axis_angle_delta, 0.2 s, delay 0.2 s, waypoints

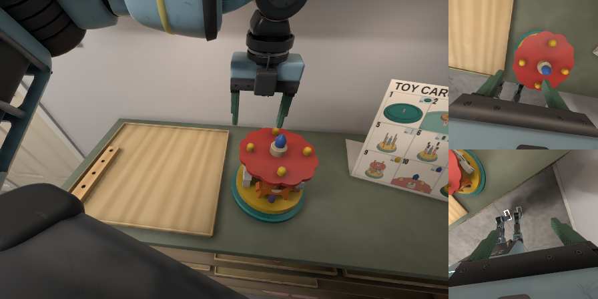R 300 -247 364, 0 0 -100, 0 -100 0, 110. L 483 87 266, 0 -1 -100, 28 -96 1, 80. Base. Head 23 46. Camera 175 31 491, 64 27 -72, 39 -92 0

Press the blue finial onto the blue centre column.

right position: 0.0 0.1 0.0; rotation: -0.97 -0.04 -0.22 0.1
left position: -3.3 7.3 0.6; rotation: 0.12 -0.04 -0.99 0.5
base: 0.0 -0.1 0.0
